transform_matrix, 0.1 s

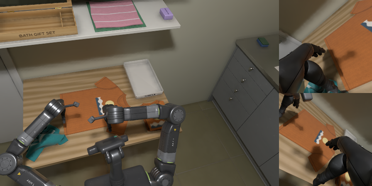R 437 -25 244, 0 0 -100, 100 0 0, 96, tips 15 -12 123, 21 106 124, 4 106 125, -13 107 122, -28 104 102. L 610 200 143, 0 0 -100, -100 0 0, 96, tips 15 12 123, 21 -106 124, 4 -106 125, -13 -107 122, -28 -104 102. Base. Camera -181 93 1244, 58 -26 -77, -30 -95 9
right matrix: 0.001 1.000 -0.003 0.437 1.000 -0.001 -0.001 -0.025 -0.001 -0.003 -1.000 0.244; gripper: 0.096; thumb: 0.015 -0.012 0.123; index: 0.021 0.106 0.124; middle: 0.004 0.106 0.125; ring: -0.013 0.107 0.122; little: -0.028 0.104 0.102
left matrix: 0.002 -1.000 -0.001 0.610 -1.000 -0.002 -0.004 0.200 0.004 0.001 -1.000 0.143; gripper: 0.096; thumb: 0.015 0.012 0.123; index: 0.021 -0.106 0.124; middle: 0.004 -0.106 0.125; ring: -0.013 -0.107 0.122; little: -0.028 -0.104 0.102
base: 0.000 0.000 0.000

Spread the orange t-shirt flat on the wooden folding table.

right matrix: 0.001 1.000 -0.004 0.454 1.000 -0.001 -0.003 -0.042 -0.003 -0.004 -1.000 0.237; thumb: 0.015 -0.008 0.124; index: 0.021 0.104 0.125; middle: 0.004 0.104 0.125; ring: -0.013 0.104 0.122; little: -0.028 0.102 0.103
left matrix: 0.002 -1.000 -0.001 0.611 -1.000 -0.002 -0.004 0.200 0.004 0.001 -1.000 0.140; thumb: 0.015 0.008 0.124; index: 0.021 -0.104 0.125; middle: 0.004 -0.104 0.125; ring: -0.013 -0.104 0.122; little: -0.028 -0.102 0.103
